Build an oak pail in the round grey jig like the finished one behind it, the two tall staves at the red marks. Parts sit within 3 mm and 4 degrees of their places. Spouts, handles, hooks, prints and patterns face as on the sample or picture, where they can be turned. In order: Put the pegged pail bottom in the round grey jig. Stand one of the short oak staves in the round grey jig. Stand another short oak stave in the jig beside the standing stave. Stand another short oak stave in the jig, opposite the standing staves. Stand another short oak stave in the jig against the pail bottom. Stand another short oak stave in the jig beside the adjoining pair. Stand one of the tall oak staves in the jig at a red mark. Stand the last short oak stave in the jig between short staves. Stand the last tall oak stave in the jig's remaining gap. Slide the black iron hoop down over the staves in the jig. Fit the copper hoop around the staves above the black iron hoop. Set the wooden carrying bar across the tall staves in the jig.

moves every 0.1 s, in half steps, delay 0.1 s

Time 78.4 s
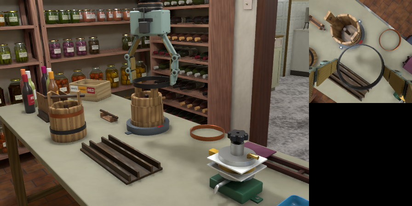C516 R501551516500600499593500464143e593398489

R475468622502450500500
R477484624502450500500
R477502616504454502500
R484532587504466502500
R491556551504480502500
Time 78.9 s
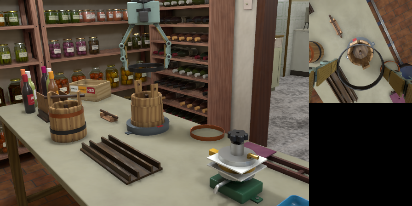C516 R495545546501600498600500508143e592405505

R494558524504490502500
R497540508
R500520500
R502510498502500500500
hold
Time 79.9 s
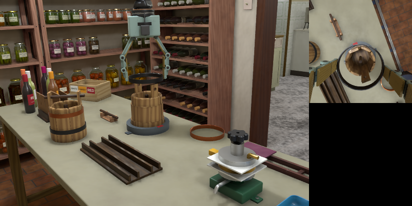C516 R495557551500600500599500514143e588412510

R498574500
R500578500
R502566500
R500546500
R500532500
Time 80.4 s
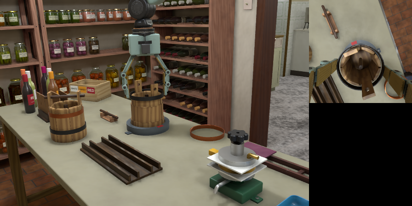C516 R495576551500600499599500514143e582421513

R500522500
R500522500
R500522500
R500518500
hold
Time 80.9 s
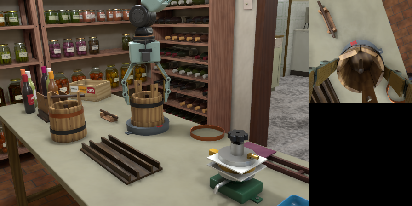C516 R495582551500600499599500514143e579424514

hold
hold
R500500500
hold
hold
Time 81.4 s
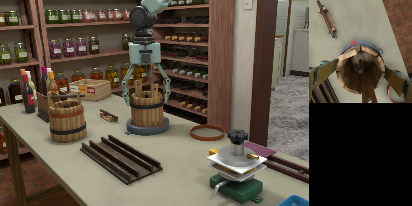C516 R495583551500600499599500514143e579425514

R500508500
R500520500
R500534502500496500500
R500544502500492502500
R500544500500478502500
R502534500500462500500
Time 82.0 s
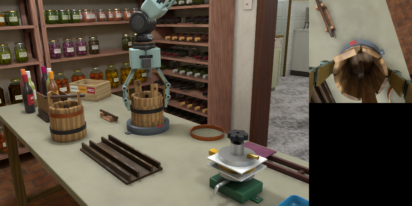C516 R494589551500600499599500517143e577429515

R502522500502450500500
R500520502502444500500
R500526500500436498500
R498528500500432498500
R500526498500432498500
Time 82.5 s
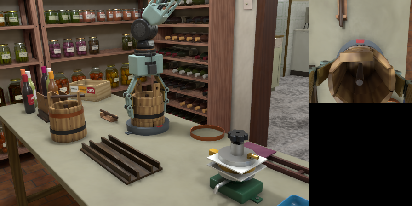C516 R495595551499600499584501555143e576432516

R500524498500426500500
R500520500500424502500
R500516500500424500500
R498514502500430500500
R498510502502442498500
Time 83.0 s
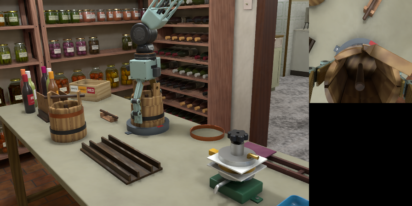C516 R495598551500600499543501590143e574434516

R498506500
R500502500504482500515
R502500500504490500500
hold
R500496498
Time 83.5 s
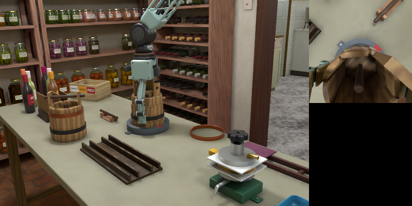C516 R495599551501600498526502597151e574435517

hold
hold
hold
hold
R500500500500502500500
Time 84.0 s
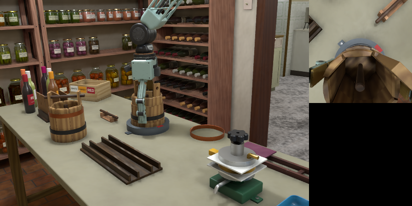C516 R495598551501600499522500597158e574434516

R500498500500510500500
R500496500500520500500
R500490500500540500500
R500488500500560500500
R500484500500572500500
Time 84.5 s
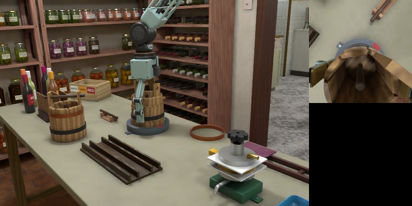C516 R495597551501600499538500592158e574434516

R500484500500578500500
R500482500500580500500
R500482500500580500500
R498484500500576500500
R498484500500570500500
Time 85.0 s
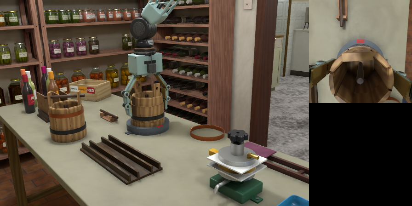C516 R495593551500600499590500544158e576430515

R500488500500556500500
R500492500500536500481
R500496500500518500500
R500498498500506498500
R500500500
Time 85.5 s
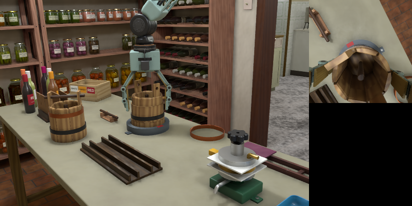C516 R494590551499600500600501500143e577429515

hold
R500504500
R500506500
R500510500
R500510500
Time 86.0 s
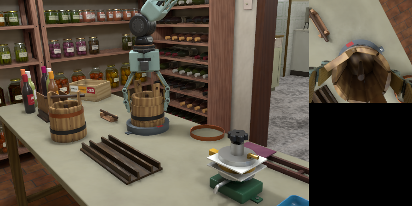C516 R494591551500600500600500500139e576430515

R500510500500500498500
R500510500
R500514500500500498500
R500514498
R500516498500500498500
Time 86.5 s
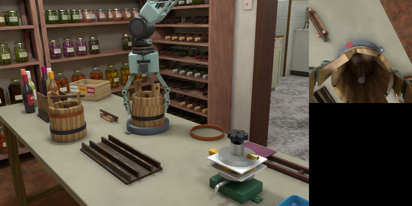C516 R494592551502600500600498500140e575432515

hold
hold
hold
R500504500502500502512
hold
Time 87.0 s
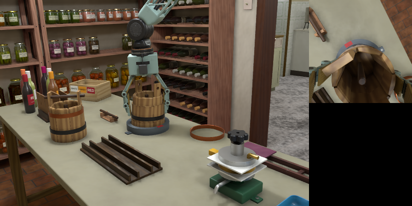C516 R495594551504600500600496500140e574433515

hold
hold
R500500500
R500498500500496502500
R500492500500488504500
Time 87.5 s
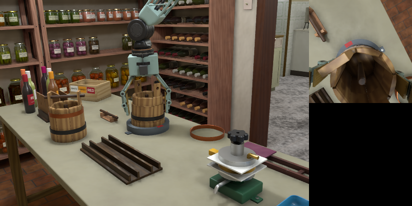C516 R494594551503600500600497500152e574433515

R502486500499468506500
R502484500498444504500
R500486502498430500500
R500490500500428500500
R500494500500440500500
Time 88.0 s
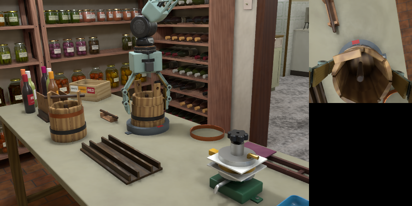C516 R495591551500600500593500537152e577429515

R500496500500460500490
R500500500500480500500
hold
R500500500500500500500
hold
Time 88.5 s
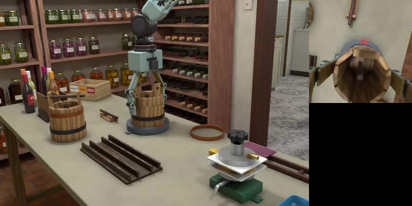C516 R495590551500600500575500566142e577429515

R502502502
R504502504
R504506504
R502510502502500498500
R500512500
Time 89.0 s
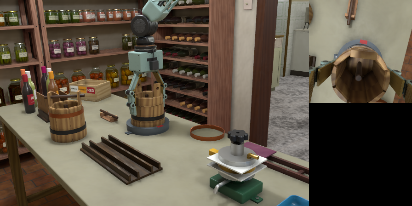C516 R495591552500600500576500565142e577429515

R500510498502500496500
R502510500505500494500
R502516500
R504520502507498495500
R506522503507498493500
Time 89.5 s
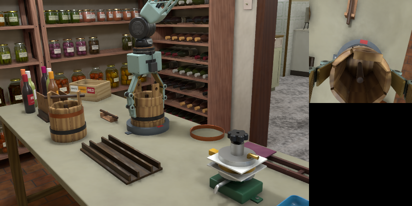C516 R495592551501600501576498565143e576431514

R504522502507500491500
R504520502507500491500
R506522505507500491500
R508526505509500491507
hold
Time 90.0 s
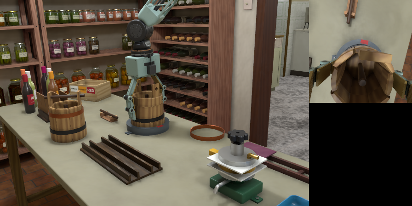C516 R494594551504600503575495566144e574433513

R510524505507500491500
hold
hold
R511522507507500491500
hold
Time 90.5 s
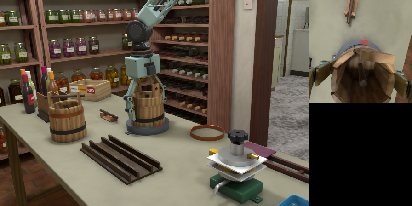C516 R494595551504600504575495566146e573433513

hold
R510514505503500494500
R508506505498500500500
R506498503496500502500
R502494500496500504514
R500496500
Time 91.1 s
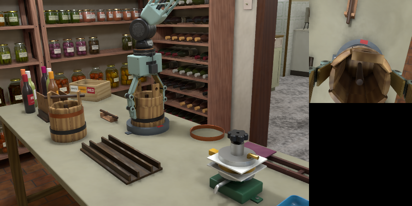C516 R495594551501600500575499566142e575432515

R500496500
hold
hold
hold
R500498500
R500488500
